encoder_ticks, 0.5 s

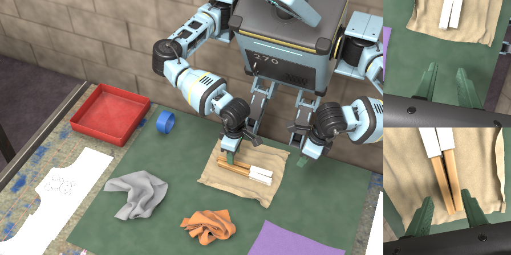R joints 123 13 -96 88 96 -85 -17, 506 -12 918, -2 1 -100, 100 2 -2, 43. L joints 119 48 -75 103 102 -94 -33, 501 208 1014, -1 -23 -97, -100 0 1, 30. Torso joints 392. Base. Camera 1405 322 2158, -58 -31 -75, -44 90 -3
3448,2200,953,3048,3142,1080,1850,43,3400,2598,1194,3217,3212,973,1669,30,392,0,0,2048

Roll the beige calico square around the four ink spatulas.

3482,2310,957,3255,3155,1080,1946,27,3384,2503,1114,3369,3117,956,1914,30,394,0,0,2048
